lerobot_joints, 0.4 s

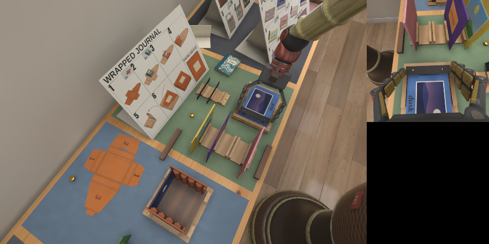R joints 25 60 2 93 37 51 27, 583 -110 55, -7 56 -83, 99 13 0, 117. Torso joints 335. Base. Camera 551 351 747, 29 -34 -89, -79 -61 -3
{"j1.pos": 24.9, "j2.pos": 60.3, "j3.pos": 1.8, "j4.pos": 92.7, "j5.pos": 37.4, "j6.pos": 51.4, "j7.pos": 26.8, "grip.pos": 88, "t1.pos": 334.8, "forward.pos": 0.0, "left.pos": 0.0, "turn_left.pos": 0.0}

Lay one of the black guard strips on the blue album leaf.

{"j1.pos": 24.9, "j2.pos": 61.1, "j3.pos": 2.0, "j4.pos": 92.2, "j5.pos": 37.6, "j6.pos": 51.1, "j7.pos": 26.4, "grip.pos": 83, "t1.pos": 334.8, "forward.pos": 0.0, "left.pos": -0.1, "turn_left.pos": 0.0}
